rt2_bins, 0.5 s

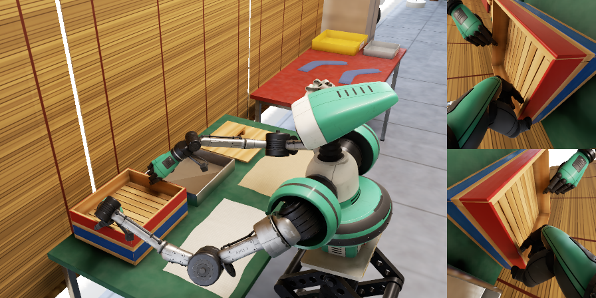R 704 52 127, 66 -13 -74, 8 99 -10, 17, tips 15 25 124, 15 70 125, 6 43 74, -10 40 66, -21 40 60. L 698 349 123, 66 15 -73, -10 99 11, 17, tips 15 -25 124, 15 -70 125, 6 -43 74, -10 -40 66, -22 -39 60. Base. Camera -248 1119 1095, 45 -73 -51, -86 -51 -1

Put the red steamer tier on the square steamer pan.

0 128 128 121 128 128 128 239 128 127 128 127 128 128 128 129 127 128 128 127 128 127 128 129 128 121 128 128 128 240 128 129 128 127 128 128 128 127 127 128 128 127 129 128 127 128 128 128
